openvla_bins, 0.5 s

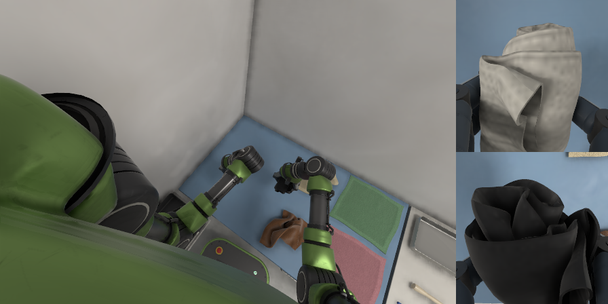R 247 141 877, 0 50 86, 88 41 -24, 22, tips 0 -20 145, 12 20 147, -12 19 146. L 15 109 896, 0 51 86, -88 -42 24, 22, tips 0 20 145, 12 -19 147, -12 -20 147. Base. Head 29 60. Camera 1757, 0 -50 -86

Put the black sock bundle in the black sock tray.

128 128 128 128 128 128 44 128 128 128 128 128 128 128 128 128 128 128 128 128 128 128 40 128 128 128 128 128 128 128 128 128 123 123 133 128 128
